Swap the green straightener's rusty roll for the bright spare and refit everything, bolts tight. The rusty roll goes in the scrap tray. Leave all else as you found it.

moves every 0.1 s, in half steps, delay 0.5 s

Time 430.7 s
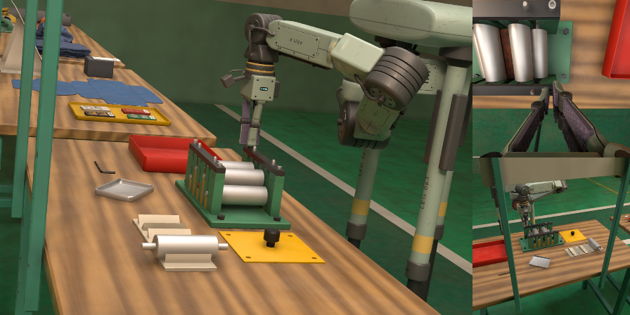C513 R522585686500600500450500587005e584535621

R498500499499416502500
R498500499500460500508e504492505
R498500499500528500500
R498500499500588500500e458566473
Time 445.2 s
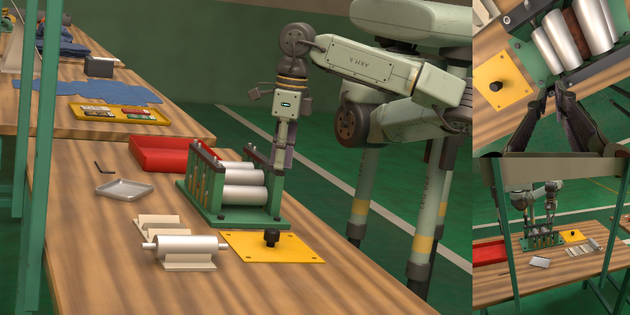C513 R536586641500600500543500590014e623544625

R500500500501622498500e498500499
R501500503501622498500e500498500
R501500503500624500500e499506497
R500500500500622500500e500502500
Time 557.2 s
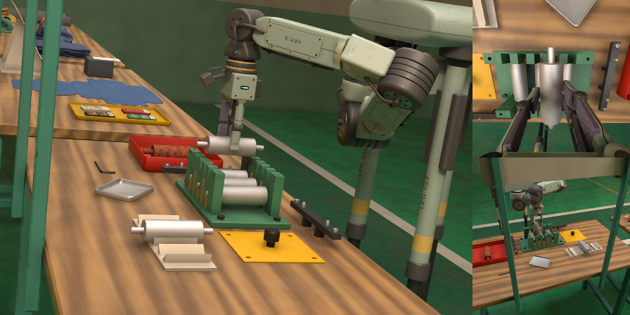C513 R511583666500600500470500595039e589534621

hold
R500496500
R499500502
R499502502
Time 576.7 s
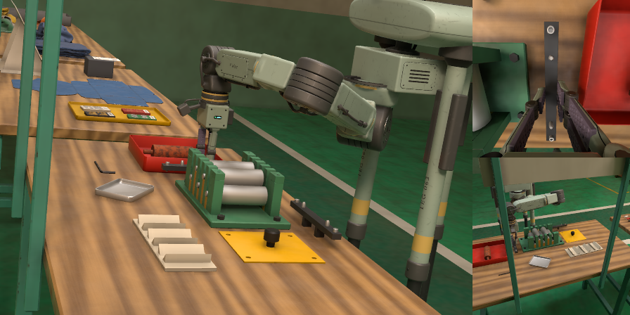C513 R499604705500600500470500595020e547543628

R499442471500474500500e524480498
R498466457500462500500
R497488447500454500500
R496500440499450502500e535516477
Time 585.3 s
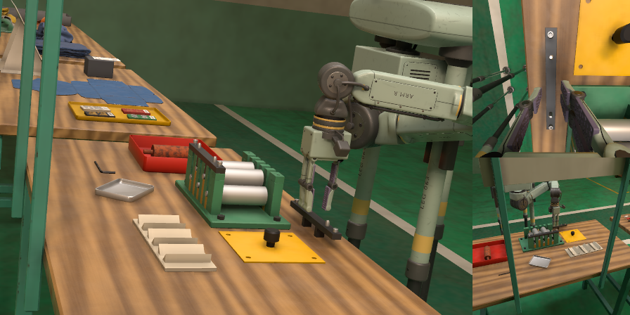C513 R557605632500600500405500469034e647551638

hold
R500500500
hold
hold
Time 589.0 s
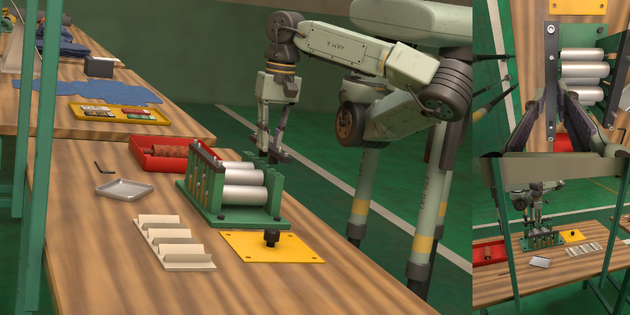C513 R532582664500600500405500469020e610538623

R500502500
R500502500
R500504500
R501506498
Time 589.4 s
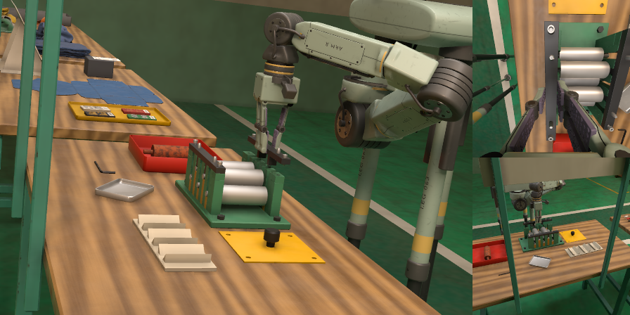C513 R531583664500600500405500469020e609538622

R501510498
R502512501
R501512503
R500510500
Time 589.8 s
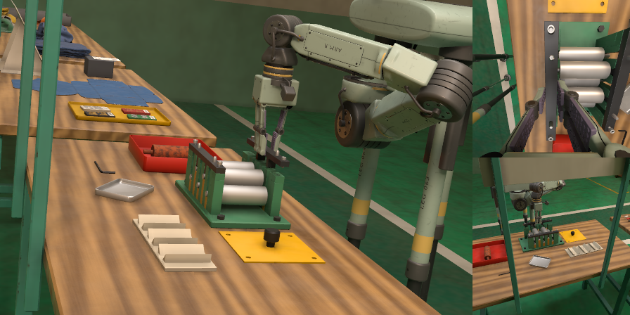C513 R531584664500600500405500469020e609538622

R498506499
R498502499
R496498500
R494496499
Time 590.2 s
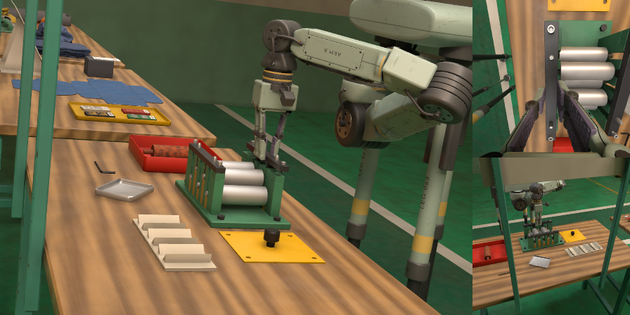C513 R531587664500600500405500469020e610539622

R492496498
R494498499
R497500498
R500500500
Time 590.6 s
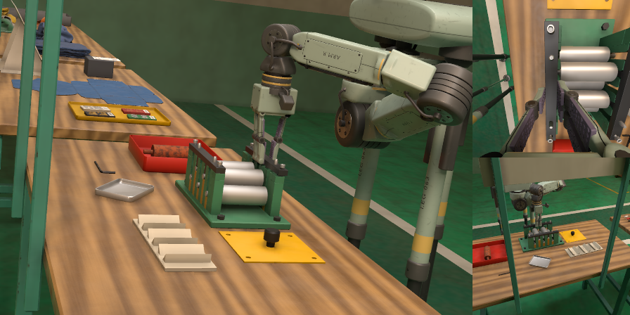C513 R530589664500600500405500469020e609540622

hold
hold
hold
R500500500500500500514
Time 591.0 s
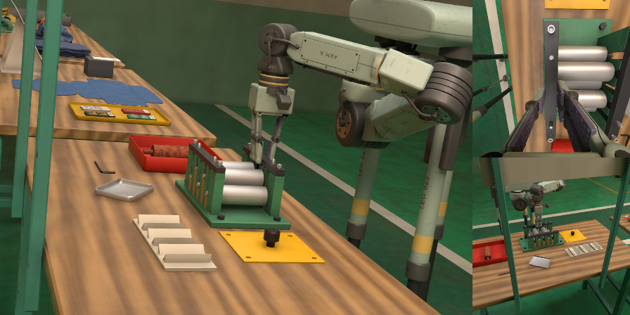C513 R529589664500600500405500469020e608540621

hold
hold
hold
hold
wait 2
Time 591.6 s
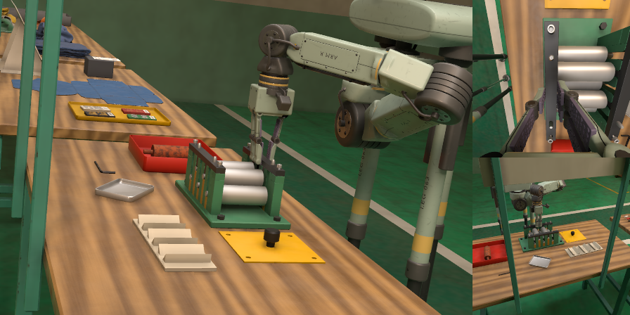C513 R529589664500600500405500469021e608540621

hold
R500480500
R502460497500498500500
R509456477500482500500
R515462455500466500480e535488516
R523476430500456500500e551500516
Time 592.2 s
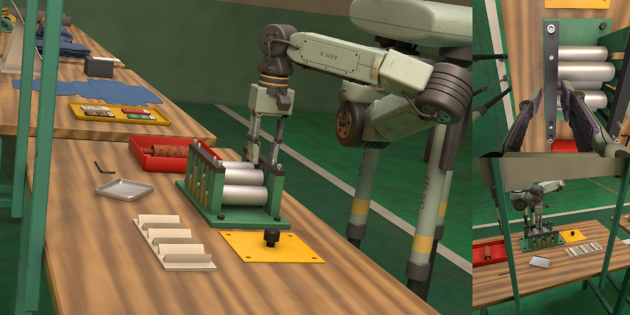C513 R529589664500600500405500469034e608540621

R527492416500454500500
R528506419500456500500
R524514433498456499500
R513526459498456499500
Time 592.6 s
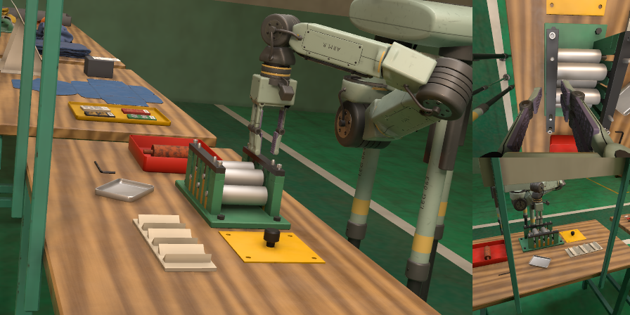C513 R530582661500600500408500462034e612537624

R504530486500458500500
R501522498500474500500
R500508500498490499500
hold
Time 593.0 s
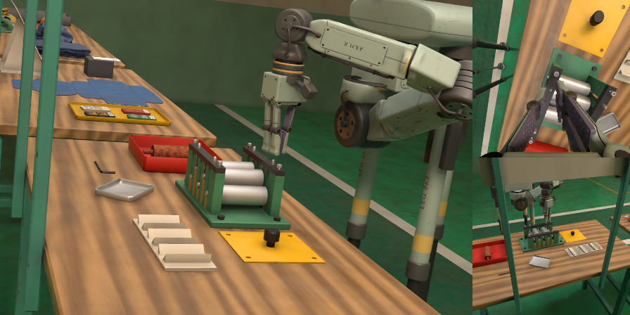C513 R536580644499600500425500434014e624538628

R500500500500500500500
hold
hold
hold
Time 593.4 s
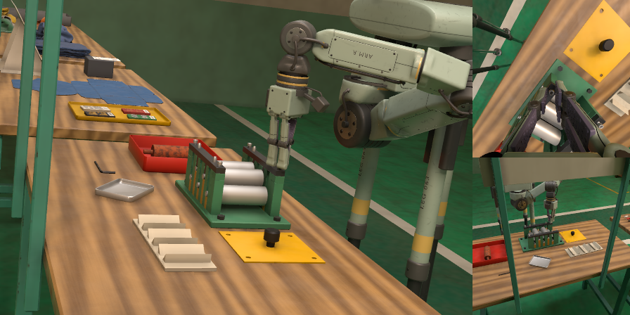C513 R537585641500600500443500418014e625536629

R500500500500548500493e492532482
R500500500500594500500
R500500500500618500500e488544477
R500500500500614500500e493518491
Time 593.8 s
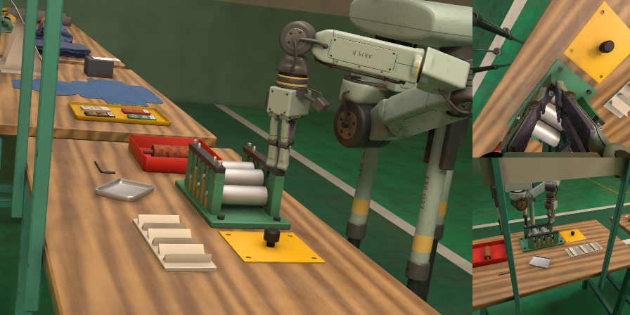C513 R537585641500600500443500418014e626536629

R500500500500616500500e498508496
R499500497500618500500e502498501
R501500498500616500500e501496503
R500500500500616500500e498502499
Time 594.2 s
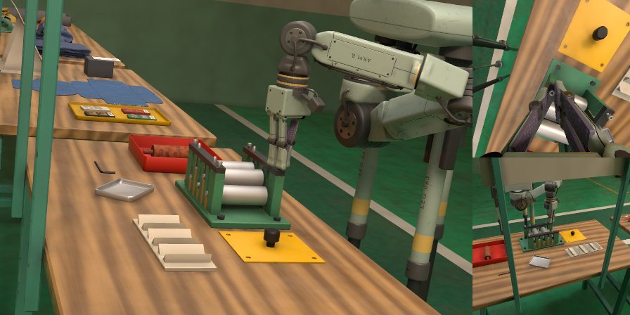C513 R537585641500600500414500450007e624544625

R500500500500616500500e498500499
R500500500500620500500e502496501
R500500500500620500500e498502499
R500500500500614500500e498502499
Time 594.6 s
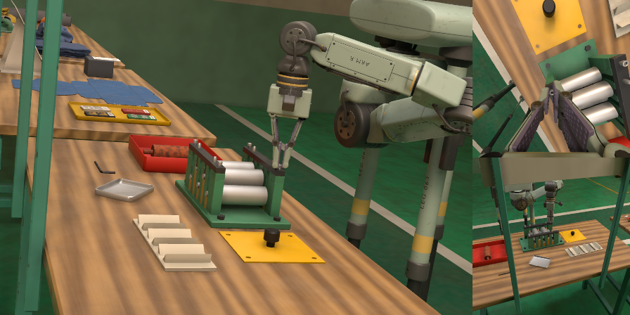C513 R537585641500600500405500532006e623544625

R500500500500616500500e501496503
R500502500500616500500e500500500
R500500500500618500500e497504498
R500500500500620500500e500498500
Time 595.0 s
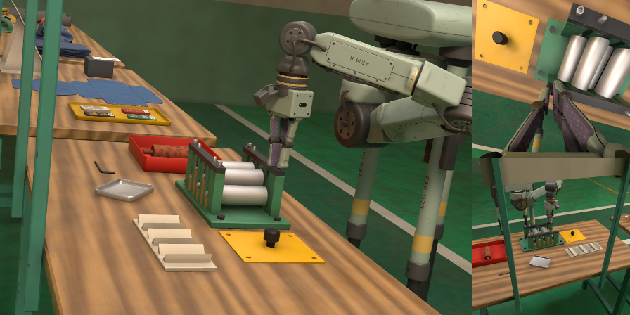C513 R537585641500600500462500592005e623545625

R502500501500616500500e499496502
R502502501498618499500e498502499
R502502501498618499500e497498501
R502502501501618498500e501494503
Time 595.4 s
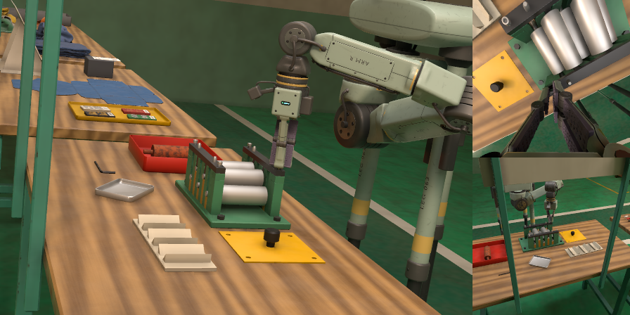C513 R536585641500600500544500590005e623545625

R502502501501618498500e498502499
R502502501500616500500e498504499
R502502501500616500500e501496503
R503502499498618499500e498508496
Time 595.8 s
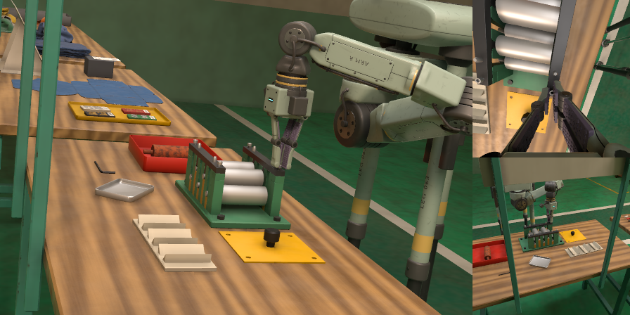C513 R536585641499600500597501526005e623545625

R503502499498618499500e498508496
R503502499500610500500e495518492
R503500499500580500500
R501500498501538498508
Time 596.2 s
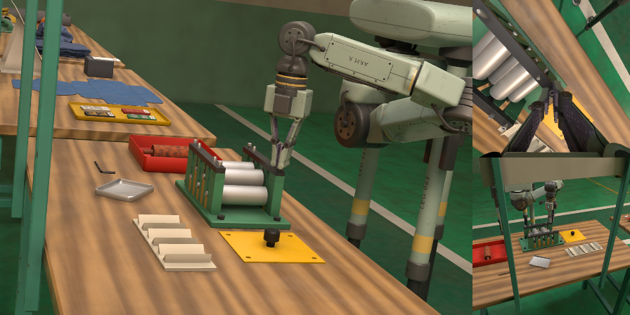C513 R536585641499600500584501445005e623544625

R501500498501472498500
R501500498500412500500e516452524
R500500500500384500500
R498500499500378500500
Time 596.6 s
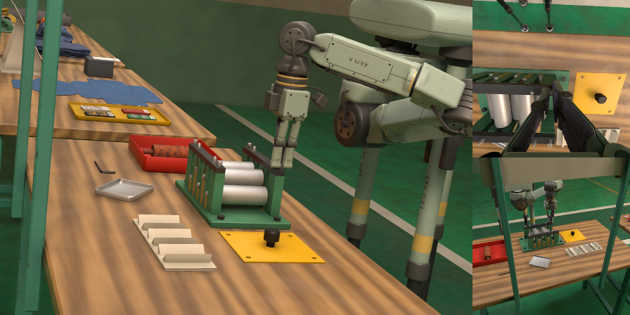C513 R536585641499600500517500401005e622548623

R498500499500378500500e508462521
R500500500500378500500e503490507
R500500500500378500500e500508496
R499500497500376500500e500500500
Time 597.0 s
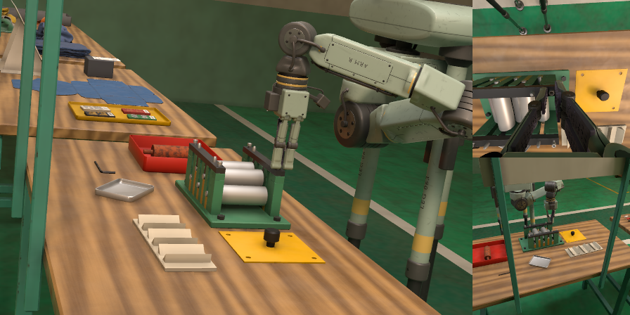C513 R537585641500600500546500411014e624541626

R499500497500378500500e502500501
R501500498500376500500e500502500
R500500500500376500500e502506497
R500500500500378500500e500506496
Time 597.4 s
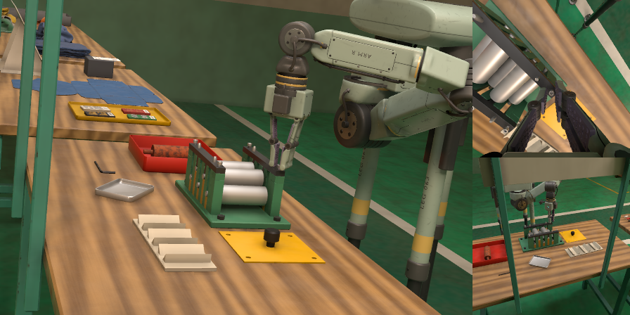C513 R536585641500600500598500480014e625537629

R502500501500378500500e502500501
R503500499498380499500e502496504
R503500499498376499500e501498503
R500500500500378500500e501504498
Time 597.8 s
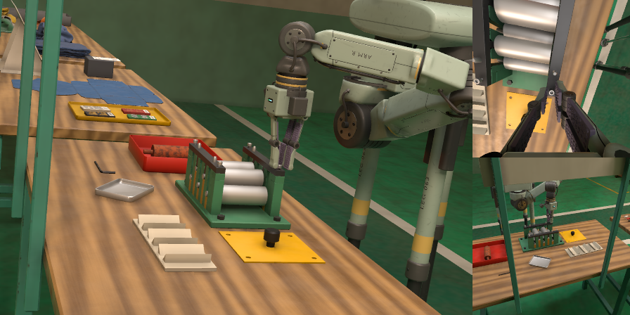C513 R536585641500600500577500564014e625537629

R500500500500378500500e502498501
R500500500500376500500e502498501
R502500501500376500500e501504498
R501500503500378500500e501504498
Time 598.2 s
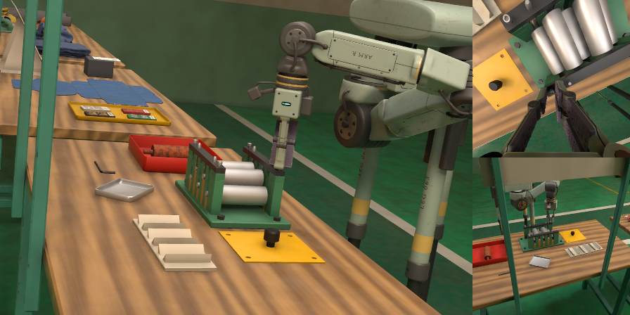C513 R537585641500600500498500600014e625537629

R499500502500378500500e502494504
R499500502500378500500e501494503
R500500500500378500500e499502497
R500500500500378500500e499504497
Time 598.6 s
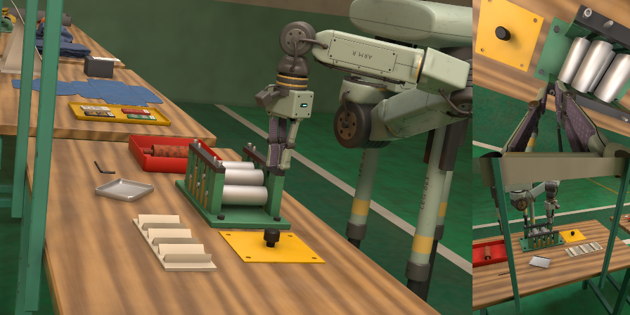C513 R537585641500600500421500561014e626537629

R500500500500378500500e499498502
R499500502500388500500e499496502
R500500500500428500500
R500500500500470500500e500500500
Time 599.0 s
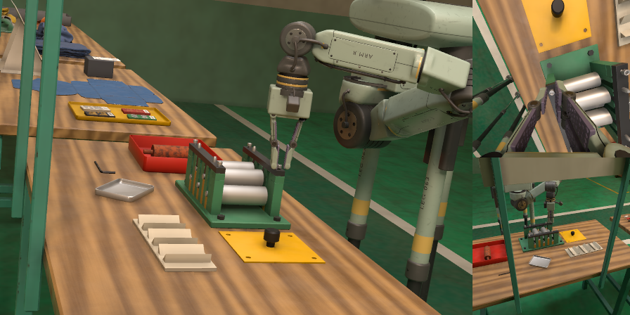C513 R537585641500600500403500477014e626536629

R500500500
hold
R500500500500510500493
R500500500500550500500
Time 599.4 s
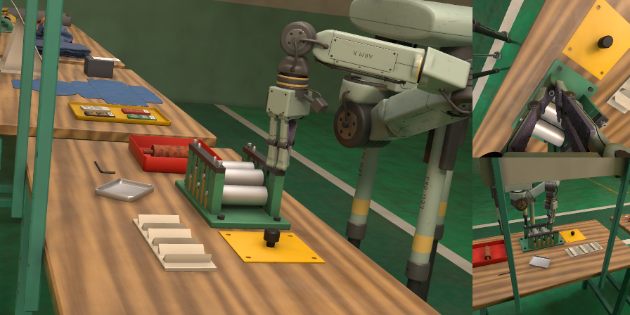C513 R537585641500600500451500413014e626536630

R500500500500592500500
R501500498500616500500e487542478
R500500500500620500500e493522489
R501500498498620499500e494510494
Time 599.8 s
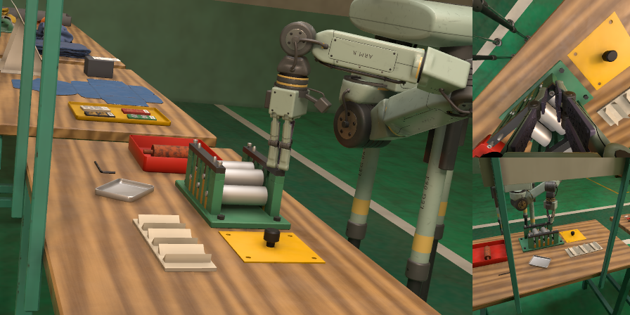C513 R537585641500600500456500410014e626536629

R501502498500622500500e500500500
R501502498500622500500e502500501
R501502498500620500500e501506498
R500502500500620500500e498502499
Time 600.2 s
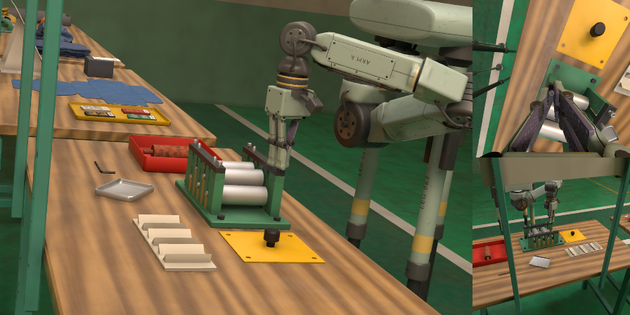C513 R537585641500600500410500456006e624544625

R500500500500622500500e499496502
R500500500500622500500e498502499
R500502500500618500500e497504498
R500502500500620500500e502498501
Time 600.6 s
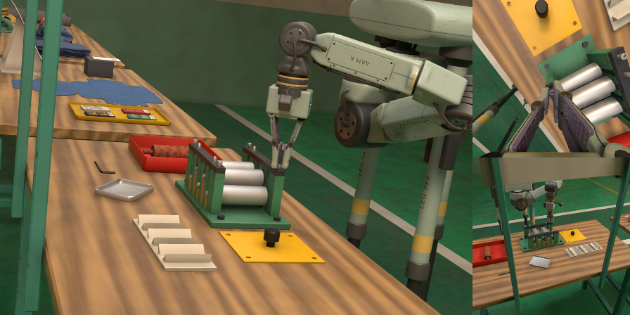C513 R537585641500600500409500541006e624545625

R500502500500622500500e498502499
R500502500498620499500e498506496
R500500500498620499500e500498500
R502502501500620500500e499498502
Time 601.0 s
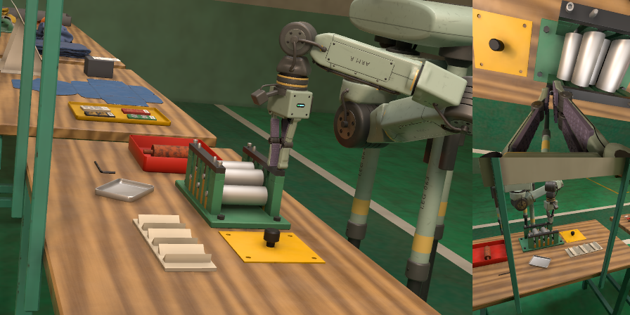C513 R537585641500600500472500596005e623545625

R502502501501620498500e501504498
R502502501501622498500e498500499
R502502501500620500500e501490505
R502502501500620500500e502494504
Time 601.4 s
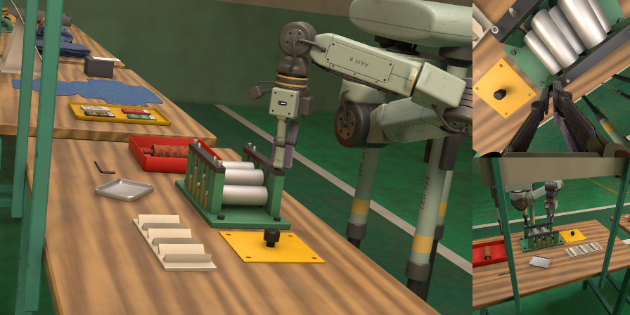C513 R536585641500600500557501582005e623545624

R502502501498622499500e497504498
R503502499498622499500e498502499
R503502499500618500500e502496504
R503502499501622498500e498508496
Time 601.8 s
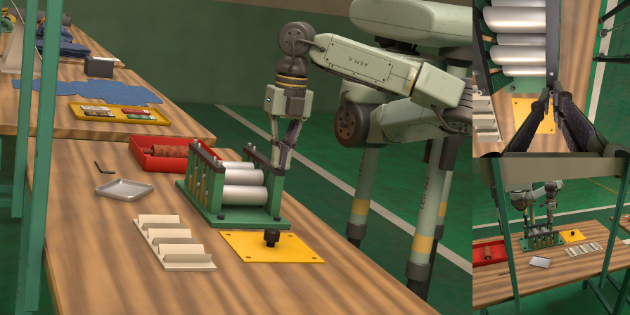C513 R536585641500600500600500510005e623544625

R503502499501616498500
R503502499500586500500
R501502498500540500508
R501502498498472499500e508478510
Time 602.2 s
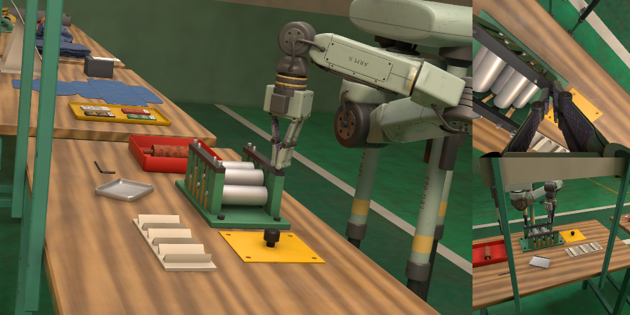C513 R536585641499600500571500430005e623544625

R501502498498412499500
R500498500500382500500e522432534
R498498499501376503500
R498500499500378500500e511462521
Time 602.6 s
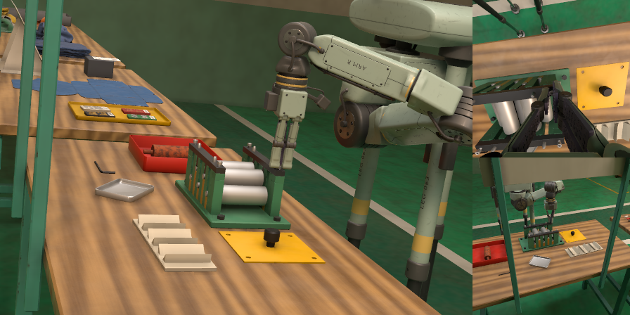C513 R536585641500600500509500400005e621551622

R500500500500380500500e503488507
R498500499500376500500e501502498
R501500498500378500500e502498501
R501500498500376500500e502498501
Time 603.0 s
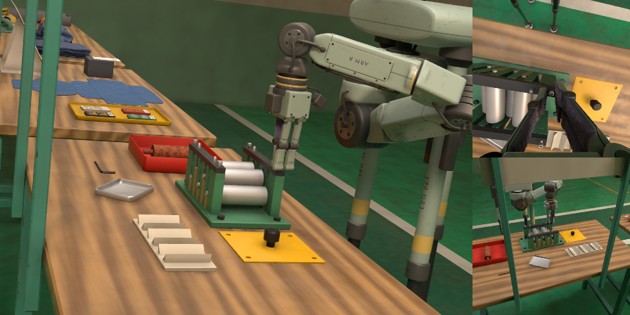C513 R536586641500600500565500424014e625539628

R500500500500378500500e502498501
R500500500499378502500e501506498
R500500500500378500500e502500501
R501500498500378500500e502500501
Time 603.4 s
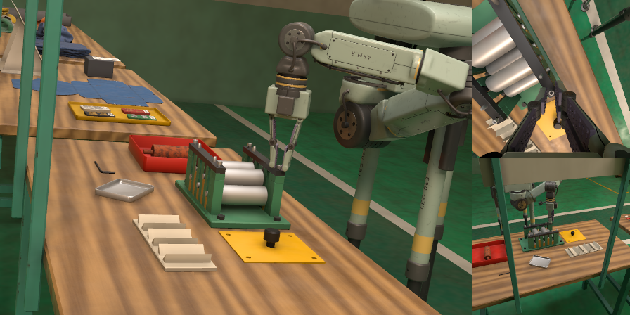C513 R536586641500600500600500503014e625537629

R501500498500376500500e499506497
R502500501500378500500e501504498
R502500501500378500500e504492505
R502500501500378500500e502494504
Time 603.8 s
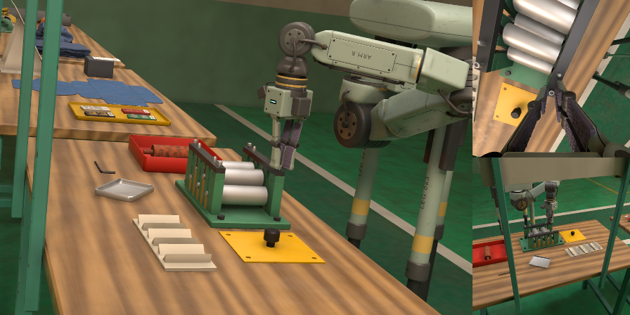C513 R536586641500600500561500579014e625537629

R502500501500376500500e499506497
R500500500500378500500e499504497
R500500500500378500500e500500500
R500500500500378500500e501496503
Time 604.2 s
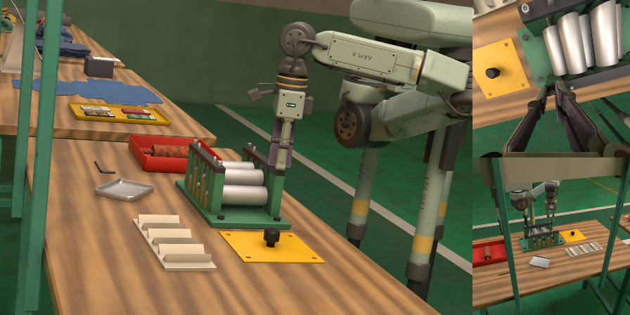C513 R537586641500600500477500597014e626536629

R499500502500376500500e500502500
R499500502500376500500e500498500
R499500502500380500500e500500500
R500500500500378500500e499496502
